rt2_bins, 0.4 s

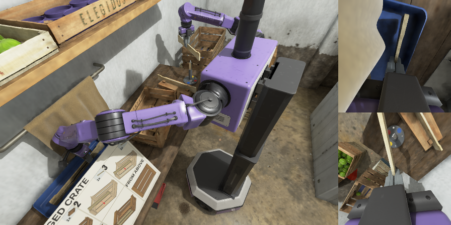R 508 -348 1082, -1 0 -100, 53 85 0, 6. L 524 572 888, 0 1 -100, -98 -19 0, 6. Base. Camera -93 597 1628, 45 -50 -74, -80 -59 -10

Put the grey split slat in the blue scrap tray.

0 128 128 128 128 128 128 255 128 128 124 128 129 128 255 128 128 128
